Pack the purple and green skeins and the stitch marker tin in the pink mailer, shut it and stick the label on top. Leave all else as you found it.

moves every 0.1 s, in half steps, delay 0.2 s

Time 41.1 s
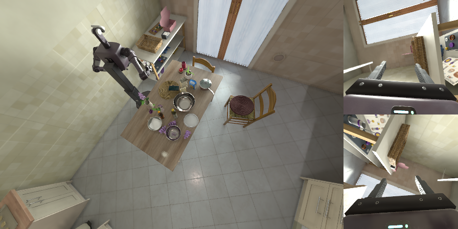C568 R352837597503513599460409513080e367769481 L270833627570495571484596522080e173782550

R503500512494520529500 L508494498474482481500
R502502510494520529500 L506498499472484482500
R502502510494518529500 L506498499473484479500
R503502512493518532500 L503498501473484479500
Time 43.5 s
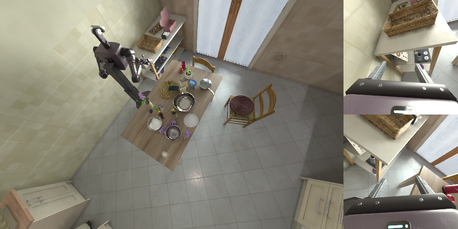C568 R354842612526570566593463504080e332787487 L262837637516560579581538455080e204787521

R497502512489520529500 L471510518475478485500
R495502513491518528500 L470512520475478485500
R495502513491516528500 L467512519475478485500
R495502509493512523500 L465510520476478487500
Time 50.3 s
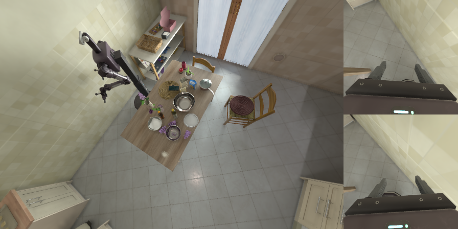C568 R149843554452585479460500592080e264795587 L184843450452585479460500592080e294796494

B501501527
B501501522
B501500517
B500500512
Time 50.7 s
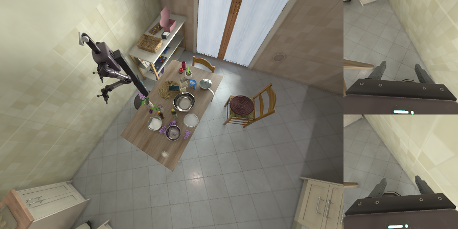C568 R148843542454585474451500587080e258795586 L192843442454585474451500587080e298796497

B500500508
hold
hold
hold
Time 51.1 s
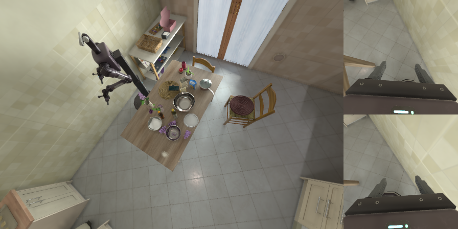C568 R147843537455585472447500585080e256795586 L196843439455585472447500585080e299796498

B501500501
B506500504
B512501507
B518502511
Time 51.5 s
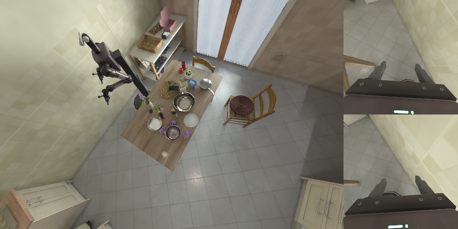C568 R147843537455585472447500585080e256795586 L196843439455585472447500585080e299796498

B524502515
B530502518
B535503521
B539504524
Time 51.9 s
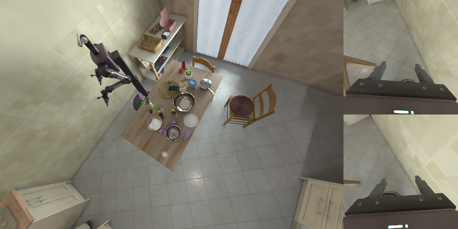C568 R141843530456585470444500583080e248795582 L193842433456585470445500583080e294796495

B543505526
B547505528
B551505531
B554505533
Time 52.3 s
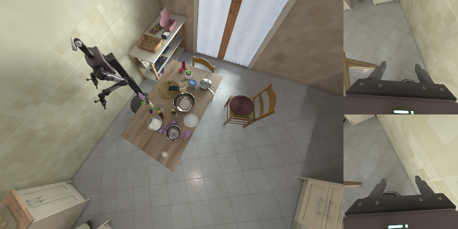C568 R127843512458585467439500579080e230795571 L186843419458585467439500579080e282796488

B556506534
B558506535
B559506536
B559506537
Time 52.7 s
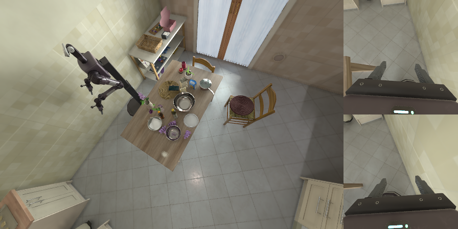C568 R110843485462585463431500572080e207795554 L178843398462585463431500572080e267796477

B559507536
B559507535
B557506535
B554505534
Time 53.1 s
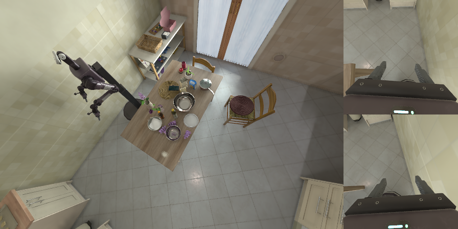C568 R095843453466585459423500564080e183795533 L172843374466585459423500564080e251796463

B552505532
B549505529
B545505527
B541504525
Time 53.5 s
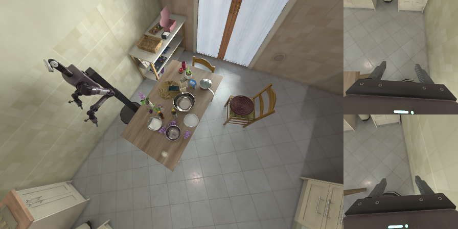C568 R084843421471585456417500556080e163795511 L169843352471585456417500556080e239796449

B536503522
B531503519
B526502516
B521502513
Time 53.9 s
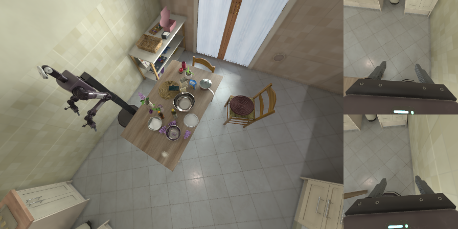C568 R078843397474585454413500549080e150795493 L168843334474585454413500549080e230796437

B514501509
B508501505
hold
B503499503
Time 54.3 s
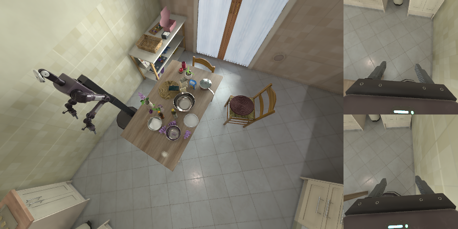C568 R076843385476585453411500545080e144795483 L168843326476585453411500545080e226796431

B507497506
B513495511
B518494515
B523492519
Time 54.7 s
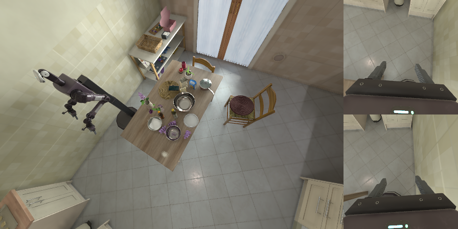C568 R076842383477585452410500544080e142795481 L169842325477585452410500544080e225796429

B527491523
B530490526
B534489530
B538488533
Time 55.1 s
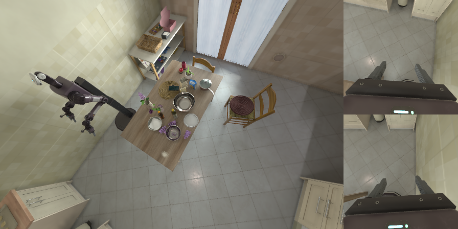C568 R071843370480585451408500539080e132795473 L167843318480585451408500539080e217796425

B542487536
B546485539
B549484542
B552484545
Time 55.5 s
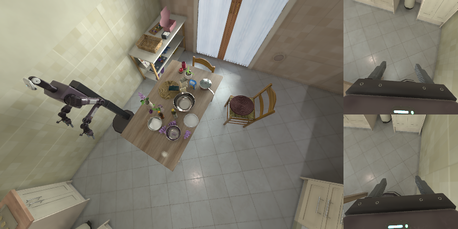C568 R066843349485585449404500529080e116795456 L167842306485585449404500530080e206796418

B554484547
B556483548
B558482550
B559482552
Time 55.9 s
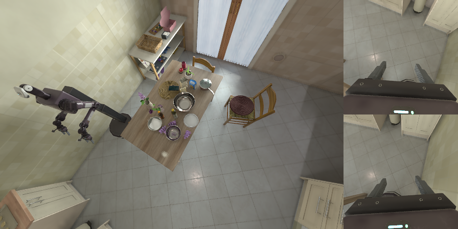C568 R062843318492585448401500516080e096795432 L168843290492585448401500516080e191796407

B561482553
B562481553
B562481553
B562481553
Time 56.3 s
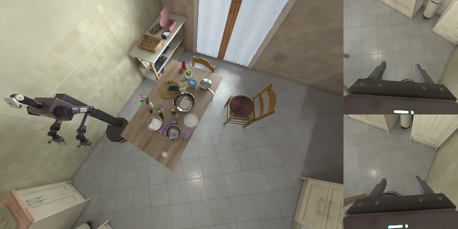C568 R063843283500585447400500500080e079795401 L172843272500585447400500500080e176796391

B561481553
B560481552
B559482551
B559483550
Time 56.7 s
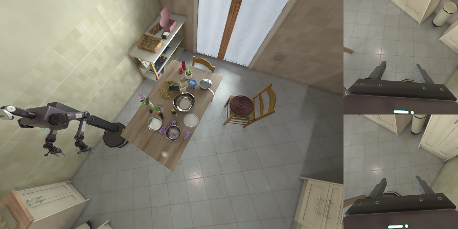C568 R070843246509585448401500483080e066795365 L179843254509585448401500484080e164796372

B557483549
B554483547
B551484544
B549485542
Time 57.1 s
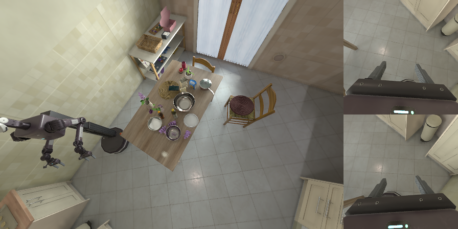C568 R082843214517585450405500468080e060795331 L189843238517585450405500468080e155796352

B546485539
B542486537
B538488533
B534489530
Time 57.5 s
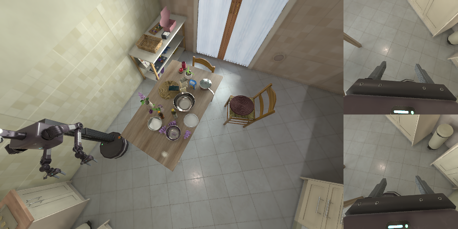C568 R096843188523585453410500456080e058795301 L199843226524585453410500456080e150796335

B530490526
B526491523
B522493519
B517494515
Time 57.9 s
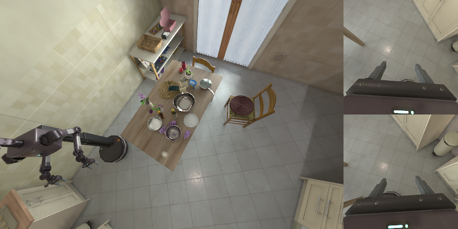C568 R108843171528585455415500447080e060795280 L207843219528585455415500448080e148796323

B513495511
B508497507
hold
hold
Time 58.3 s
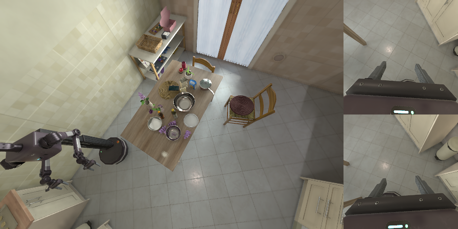C568 R115843162530585457418500443080e061795269 L211843215530585457417500444080e147796316

hold
hold
hold
hold
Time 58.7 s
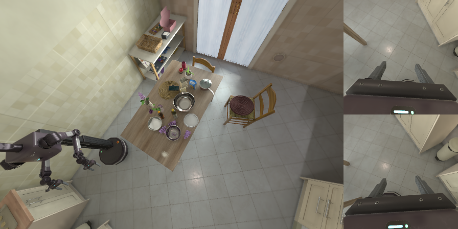C568 R116843162530585457418500443080e062795268 L212843215530585456418500443080e147796315

hold
hold
hold
hold
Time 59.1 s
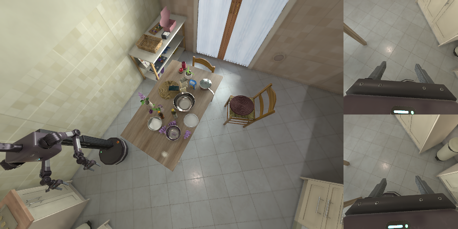C568 R116843161530585457418500443080e062795268 L212843215530585457418500443080e147796315

hold
B501500500
B503500501
B506500503
